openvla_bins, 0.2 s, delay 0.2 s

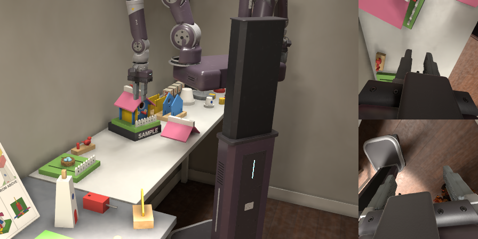R 490 -273 2098, -4 94 35, 86 -15 48, 94. L -169 -95 1763, -4 94 33, 91 17 -38, 26. Base. Camera 734, 4 -94 -34

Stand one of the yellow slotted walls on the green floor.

128 128 129 128 128 128 255 135 104 158 128 129 130 71 128 128 128
